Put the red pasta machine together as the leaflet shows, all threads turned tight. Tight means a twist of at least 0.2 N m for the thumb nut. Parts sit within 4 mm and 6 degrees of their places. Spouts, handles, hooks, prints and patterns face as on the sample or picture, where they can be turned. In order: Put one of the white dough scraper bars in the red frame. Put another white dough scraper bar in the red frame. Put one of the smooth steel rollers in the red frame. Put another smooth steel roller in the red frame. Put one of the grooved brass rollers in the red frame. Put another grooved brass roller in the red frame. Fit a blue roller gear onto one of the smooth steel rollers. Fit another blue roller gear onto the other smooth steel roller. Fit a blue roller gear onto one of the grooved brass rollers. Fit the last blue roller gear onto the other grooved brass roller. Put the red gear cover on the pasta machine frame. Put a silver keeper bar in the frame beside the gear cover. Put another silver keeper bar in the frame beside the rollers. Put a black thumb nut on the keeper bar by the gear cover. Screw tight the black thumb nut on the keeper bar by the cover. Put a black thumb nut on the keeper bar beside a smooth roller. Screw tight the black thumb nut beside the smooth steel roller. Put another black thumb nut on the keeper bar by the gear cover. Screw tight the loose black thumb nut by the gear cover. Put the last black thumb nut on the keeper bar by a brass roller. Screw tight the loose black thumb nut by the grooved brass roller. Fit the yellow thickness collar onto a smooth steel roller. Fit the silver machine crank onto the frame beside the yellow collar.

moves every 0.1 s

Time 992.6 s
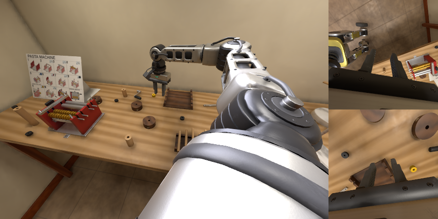C542 R493587380500600500410500543037e555525344 L403514234500600500433500574037e403488168 E448542

B500500429
B500500433
B500500440
B500500451
B500500465
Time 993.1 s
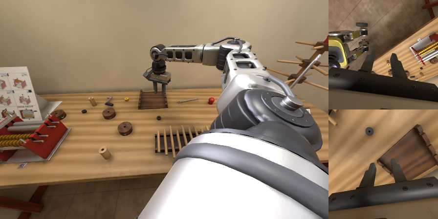C542 R492587380499600500410499543037e554525344 L403514234500600500433500574037e403488168 E448542

R499500499 B500500480
L500500499
R498500500 L499500498
hold
L500500500
